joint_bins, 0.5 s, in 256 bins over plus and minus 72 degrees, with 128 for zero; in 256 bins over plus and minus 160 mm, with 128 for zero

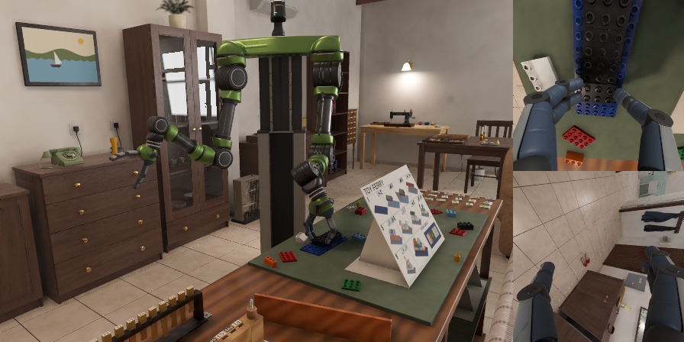R joints 44 7 120 0 -109 1, 467 -593 1055, 61 -60 -52, 36 -38 85, 126, tips 0 -75 146, 12 74 147, -12 74 147. L joints -11 17 79 -35 -81 -113, 594 179 847, -3 -2 -100, 57 82 -3, 41, tips 0 29 145, 12 -29 146, -12 -29 146. Torso joints 682. Base. Camera 1843 134 1350, -97 -14 -20, -13 99 -3

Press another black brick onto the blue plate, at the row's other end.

128 128 128 128 128 128 255 128 128 128 128 128 128 128 128 128 128 128 126 128 130 129 53 128 128 128 128 128 128 128 128 128 128 128 128 128
